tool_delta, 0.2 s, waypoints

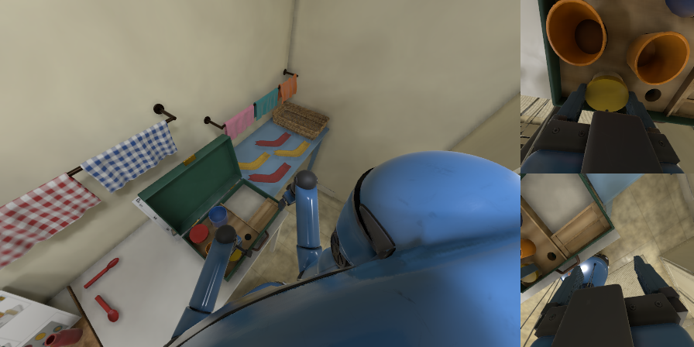R 144 706 386, -8 99 15, 87 0 49, 94. L -116 851 208, 0 100 0, 60 0 80, 73. Base. Head -29 51. Camera 925, 1 79 62, 100 -1 0

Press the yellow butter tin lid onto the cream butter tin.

R500500500 L500500492500501501490
